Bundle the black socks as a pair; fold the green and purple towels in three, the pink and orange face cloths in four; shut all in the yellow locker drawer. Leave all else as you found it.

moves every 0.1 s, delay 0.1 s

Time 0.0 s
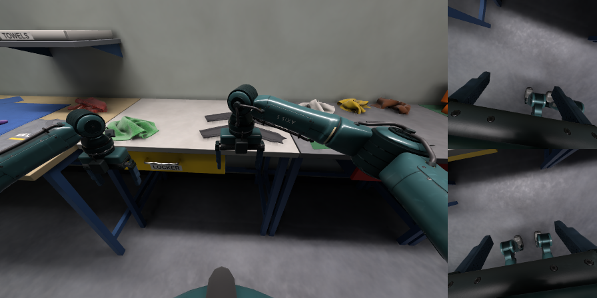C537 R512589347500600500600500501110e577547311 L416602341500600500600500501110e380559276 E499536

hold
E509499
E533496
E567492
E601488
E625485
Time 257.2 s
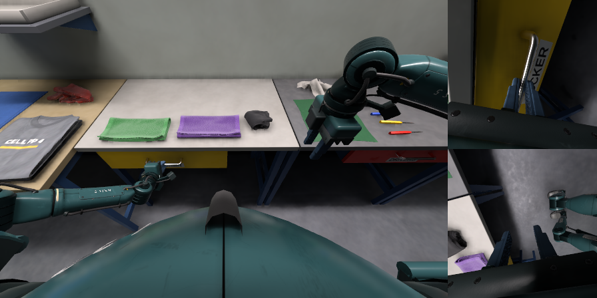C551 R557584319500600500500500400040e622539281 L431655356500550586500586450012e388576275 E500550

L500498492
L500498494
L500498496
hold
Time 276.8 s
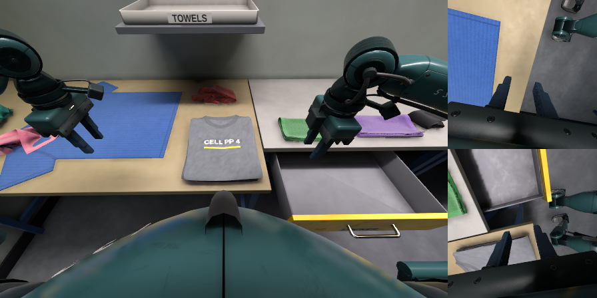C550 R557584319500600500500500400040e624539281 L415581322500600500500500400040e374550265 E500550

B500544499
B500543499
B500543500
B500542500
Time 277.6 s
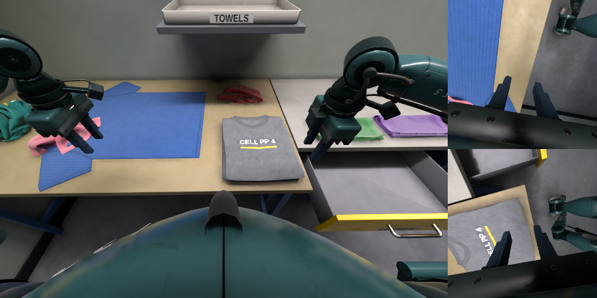C550 R557584319500600500500500400040e624539281 L415581322500600500500500400040e374550265 E500550

B500542500
B500542500
B500541500
B500540499
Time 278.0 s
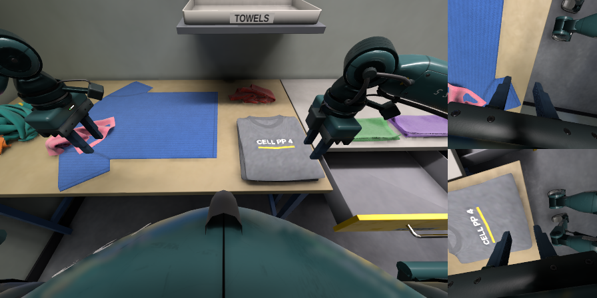C550 R557583319500600500500500400040e624539281 L415581322500600500500500400040e374550265 E500550

B500539499
B500540500
B500538500
B500538500
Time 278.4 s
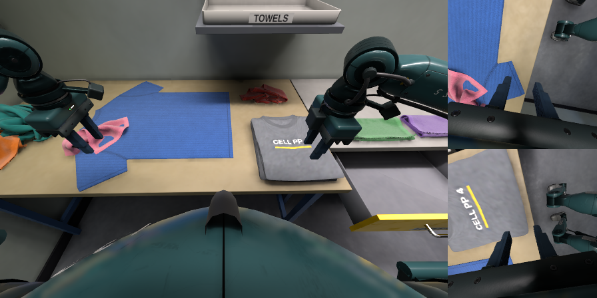C550 R557583319500600500500500400040e624539281 L415581322500600500500500400040e374550265 E500550

B500537500
B500537500
B500536500
B500536500
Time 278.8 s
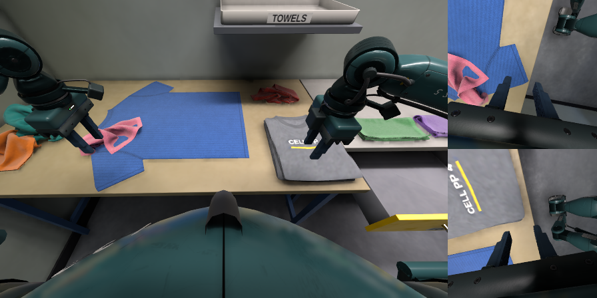C550 R557583319500600500500500400040e624539281 L415581322500600500500500400040e374550265 E500550

B500535500
B500535500
B500534500
B500533500
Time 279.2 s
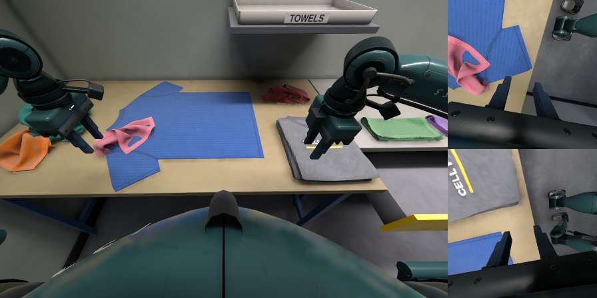C550 R557583319500600500500500400040e624539281 L415581322500600500500500400040e374550265 E500550

B500532499
B500532499
B500531500
B500530500
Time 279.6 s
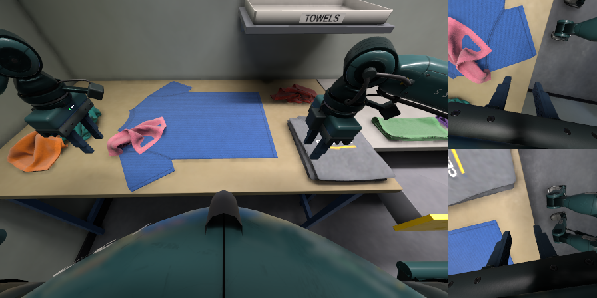C550 R557584319500600500500500400040e624539281 L415581322500600500500500400040e374550265 E500550

B500529500
B500528500
B500528500
B500527500
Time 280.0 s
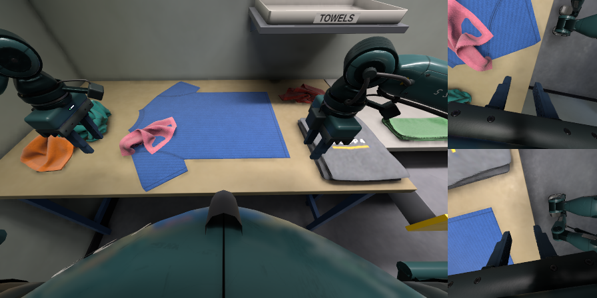C550 R557583319500600500500500400040e624539281 L415581322500600500500500400040e373550265 E500550

B500527500
B500525500
B500524500
B500523500
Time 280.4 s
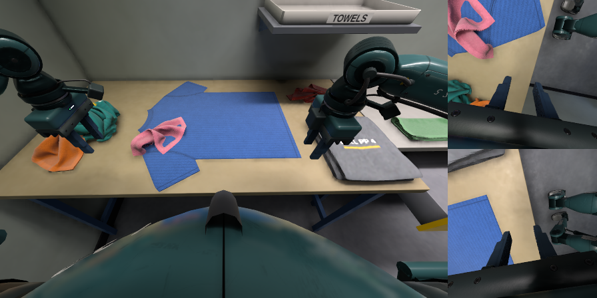C550 R557583319500600500500500400040e624539281 L415581322500600500500500400040e373550265 E500550

B500523500
B500522500
B500521500
B500519500
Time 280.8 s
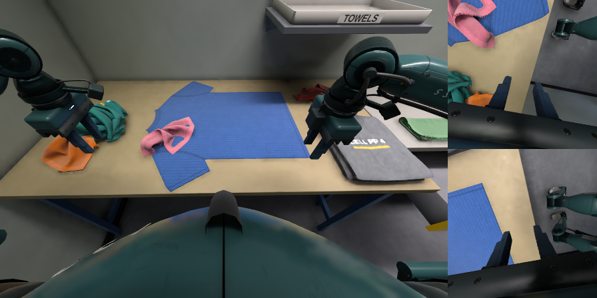C550 R557583319500600500500500400040e623539281 L415581322500600500500500400040e373550265 E500550

B500518500
B500517499
B500517499
B500516500
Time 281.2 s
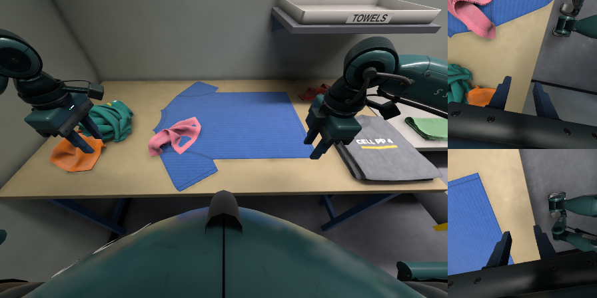C550 R557583319500600500500500400040e623539281 L415581322500600500500500400040e373550265 E500550

B500515500
B500513500
B500513500
B500512500
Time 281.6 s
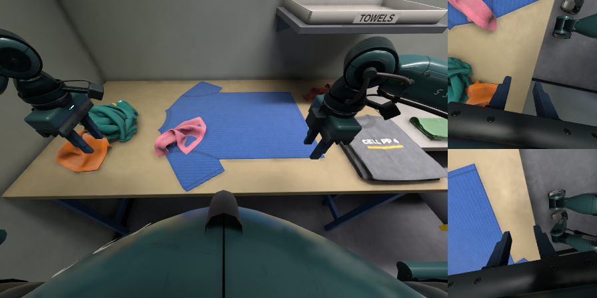C550 R557584319500600500500500400040e623539281 L415581322500600500500500400040e373550265 E500550

B500510500
B500509500
B500508500
B500508500
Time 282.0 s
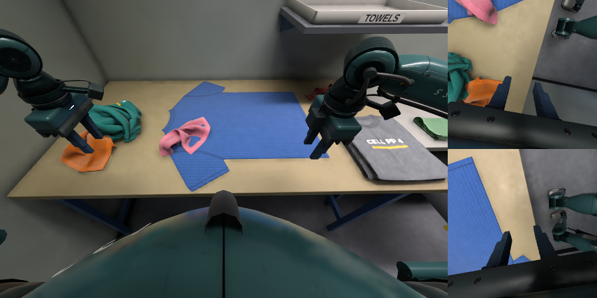C550 R557584319500600500500500400040e622539281 L415581322500600500500500400040e372550265 E500550

B500506500
B500505500
B500504500
B500503500
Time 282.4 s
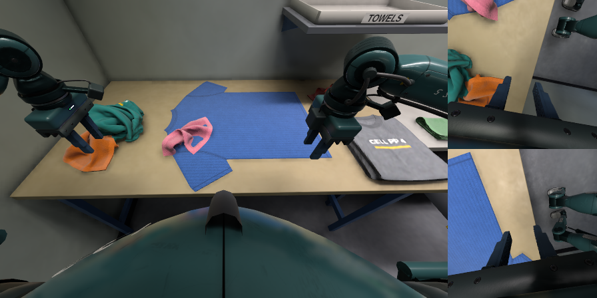C550 R557584319500600500500500400040e622539281 L415581322500600500500500400040e372550265 E500550

B500502500
hold
hold
hold
R493503506500492500500 L506501500500497500500
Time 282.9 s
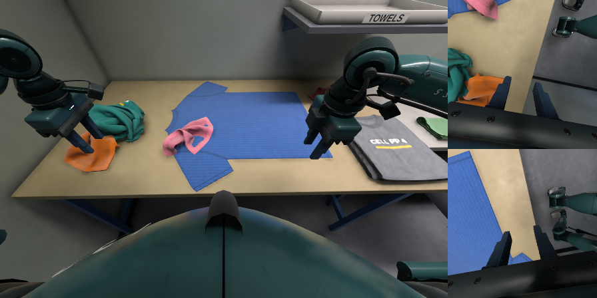C550 R557583319500600500500500400040e622539281 L415581322500600500500500400040e372550265 E500550

R485505513501485499500 L511502500500494500500e503500507
R481507517501481499500 L514503500500492500500e502498506
R482506517501481499500 L514503500500492500500e502498506
R482506516501481499500 L514503499500493500500e503500507
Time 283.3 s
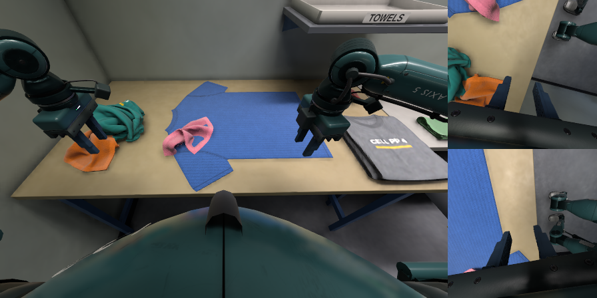C551 R553585323501600501517501401040e618539286 L419582322500600500507500400040e373550267 E500550

R482507516501481499500 L514503500500493500500e504500509
R481507516501481499500 L514503500500492500500e503498508
R481506516501481499497 L514502500500492499497e504499508
R482506516501481500500 L514502500500493499497e504501508
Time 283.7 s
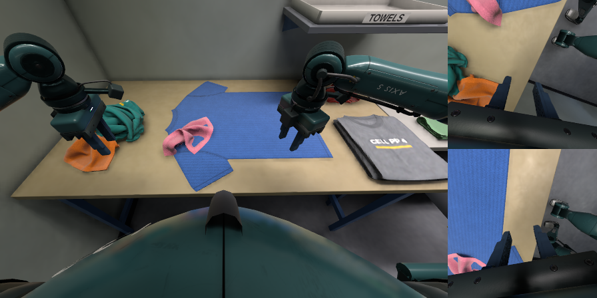C550 R545588330502600502543502410040e611540294 L425583322500600500518500402040e374550271 E500550

R482506516501481500500 L514503500500493500500
R482507516502481499500 L514503499500493500500
R481506516502481499500 L514503499500492500500e504498508
R481507516501481499500 L514503500500492500500e505498509
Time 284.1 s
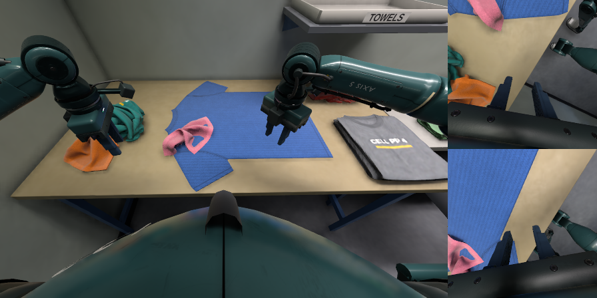C550 R537590336501600505566503425037e604541300 L430584322500600500529500404037e376550274 E500550

R482506517501481499500 L514502500500492500500e505498509
R482507516501481499500 L514503500500493500500
R481507516501481499500 L514503500500493500500
R481506516501481500500 L514503500500493500500
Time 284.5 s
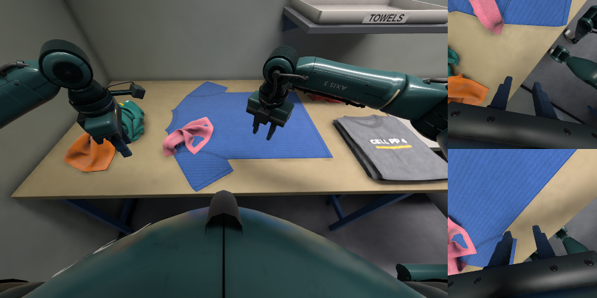C550 R530593343501600506584502446037e596542305 L436585322500600500539500408037e378550278 E500550

R481506516501481500500 L514503500500492499500e505498508
R482506516501481499500 L514503499500492499500
R481506516501481499497 L514502499500493500497
R481506516501481499500 L514503500500493500497
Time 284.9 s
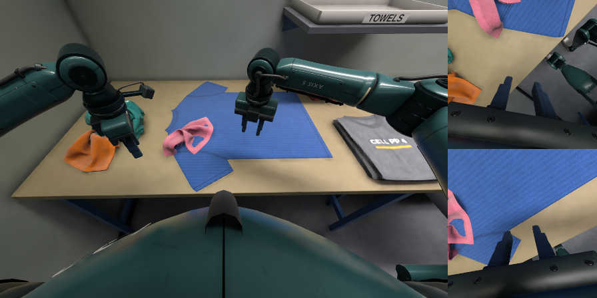C550 R522596350500600508596502471037e587543309 L442587321500600500549500413037e381550282 E500550

R482507516502481499500 L514503500500493500500e506497509
R482507516502481500500 L514503500500492500500e506495509
R481506516501481500500 L514502500500492500500e506496509
R481506515501481499500 L514503500500493500500
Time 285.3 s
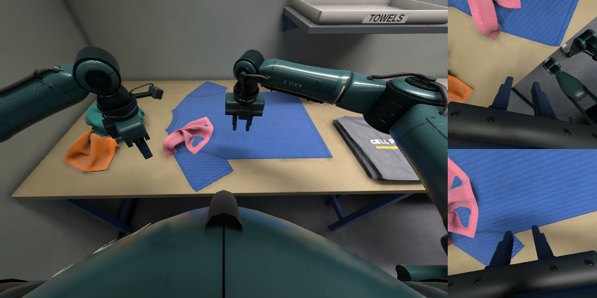C550 R514599357499600509600501498034e579544312 L448588321500600500558500419034e384550286 E500550

R482506514501482499500 L513502500500493499500
R489504509501489500500 L508501499
hold
R500500500500499500500
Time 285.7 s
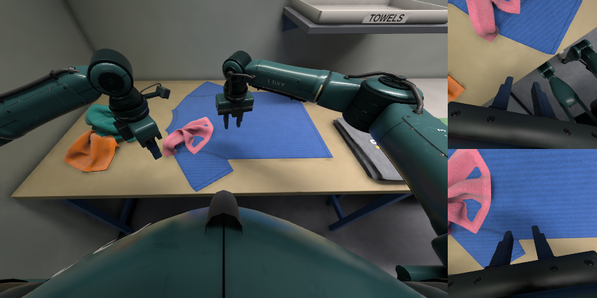C550 R507601362498599510598500521034e571545314 L453589321500600500565500424034e387550289 E500550

hold
hold
hold
B506504500
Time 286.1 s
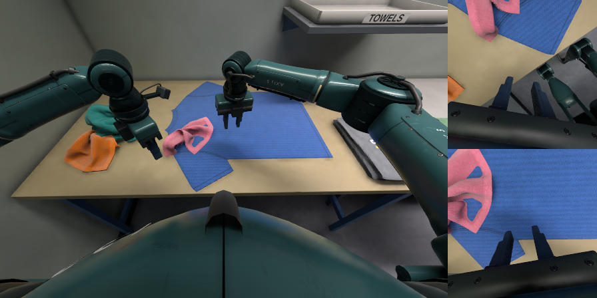C550 R507601362498599510597500522034e571545314 L453589321500600500565500424034e387550289 E500550

B517512501
B530520501
B540527502
B546531502
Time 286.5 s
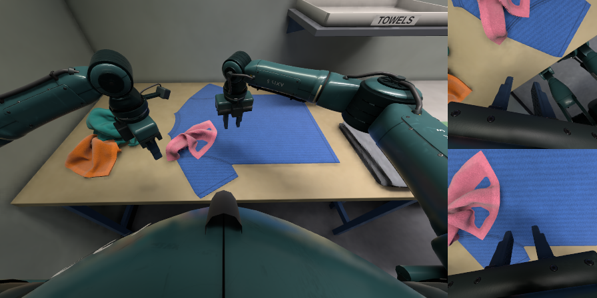C550 R507601362498599510597500522034e572545312 L453588321500600500565500424034e388550287 E500550

B548532502
R500500500 L500500500 B548532501
B542528501
B535523501
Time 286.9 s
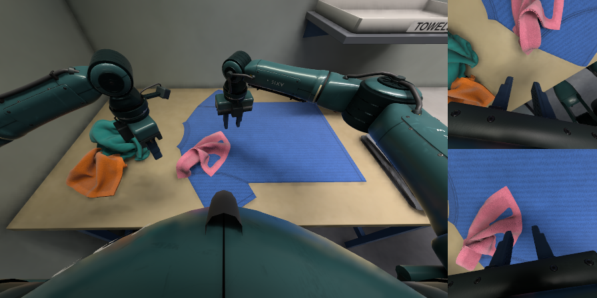C551 R507601362498599510597500522034e572545311 L453589321500600500565500424034e388550286 E500550

B524516501
B511508501
hold
hold
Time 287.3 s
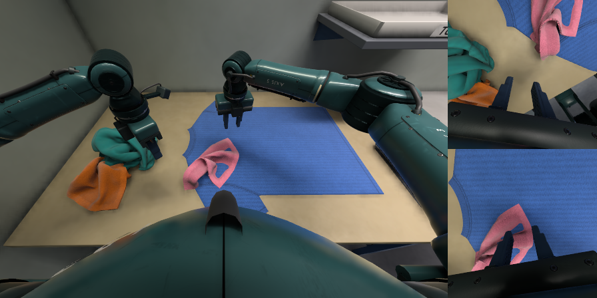C551 R507601362498600510597500522034e571544313 L453589321501600500565500424034e387550289 E500550

hold
hold
hold
hold
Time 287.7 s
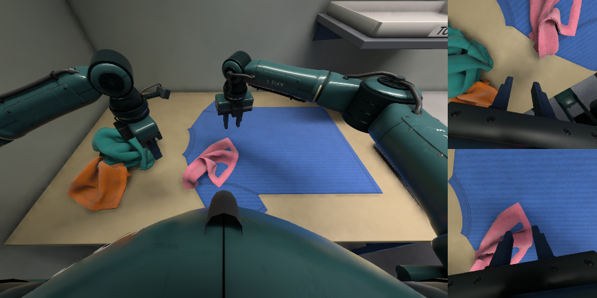C551 R507601362498599510597500522034e571545314 L453589321500600500565500424034e387550289 E500550

R498510504499498501500
R495521508499495502500
R494527509498494502500
R494526509498494502500
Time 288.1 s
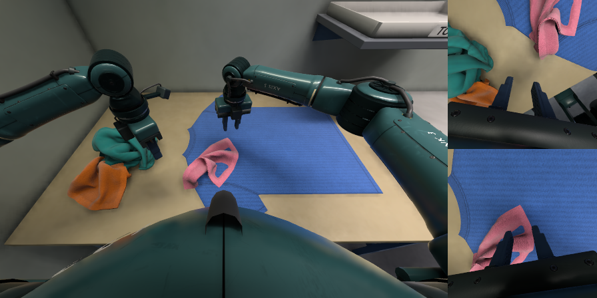C550 R506606364496600509596502526034e569547314 L453589321500600500565500424034e387550289 E500550

R494526509498494502500
R494525509499494502500
R494526509499494502500
R495524509499495502500
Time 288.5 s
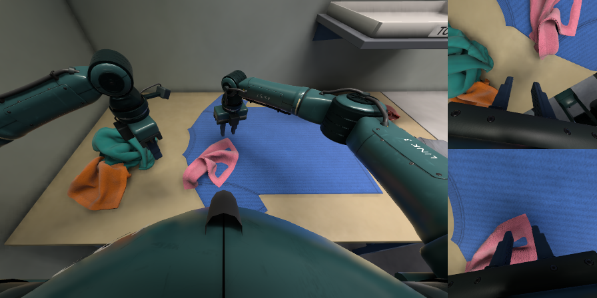C550 R504617368492600505594505534034e563552314 L453589321500600500565500424034e387550289 E500550

R496516506499496501500
hold
hold
hold
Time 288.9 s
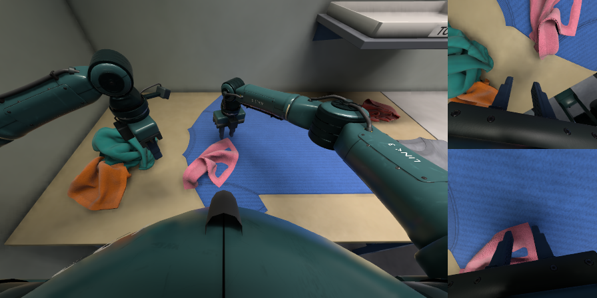C550 R502623370491600504592507539034e558556313 L453589321500600500565500424034e387550289 E500550

hold
R501507500500501500500
R502514499
R502513499
hold
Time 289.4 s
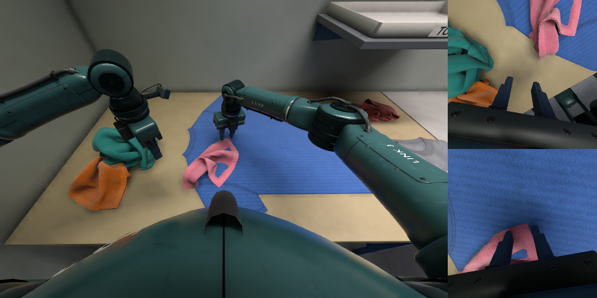C550 R503625370491600504592507538034e558557313 L453589321500600500565500424034e387550289 E500550

hold
hold
R500501500
R500502500
R499503500
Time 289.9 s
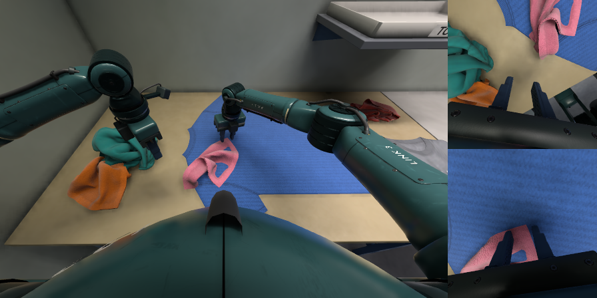C550 R503627370491600504592507538034e558558313 L453589321500600500565500424034e387550289 E500550

R499503500
R499504500
R500504500
R500504500
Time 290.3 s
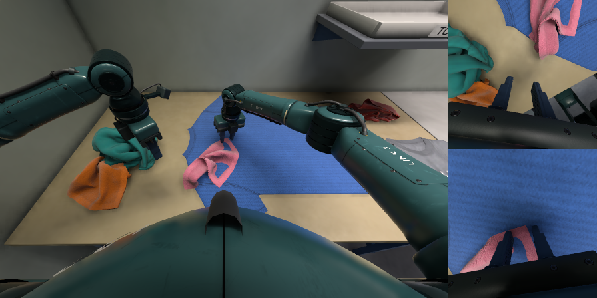C550 R503628370491600504592507538034e557558313 L453589321500600500565500424034e387550289 E500550

R500504500
hold
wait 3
R500504500500500500487
R500503500
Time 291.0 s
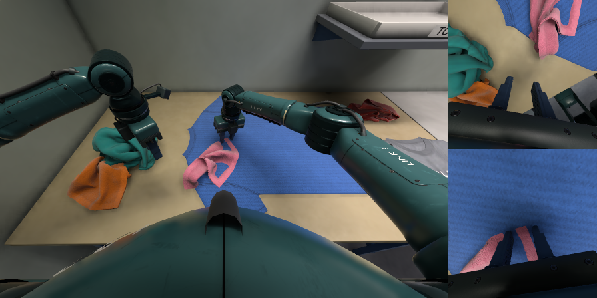C550 R503628370491600504592507538034e556559313 L453589321500600500565500424034e387550289 E500550

hold
hold
R502504501500500500497
hold
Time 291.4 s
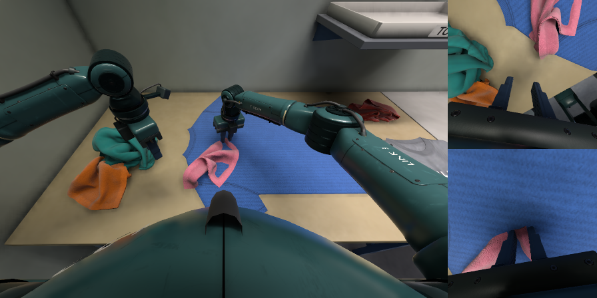C550 R502628370491599504592507538021e556559313 L453589321500600500565500424034e387550289 E500550

R502504500500500499491
R502504500500501499491
R502504500500501499495
R502504500500500499495
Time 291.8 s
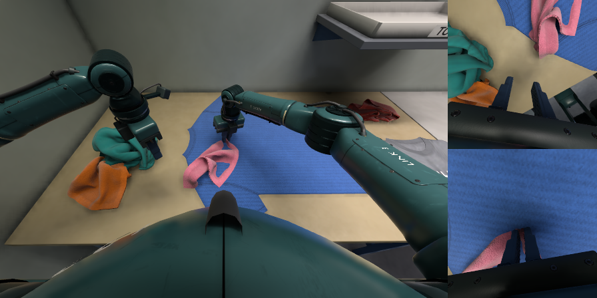C550 R502628370490599504592507538009e556559313 L453589321500600500565500424034e387550289 E500550

R503504501
hold
hold
R502504500500500500490
hold
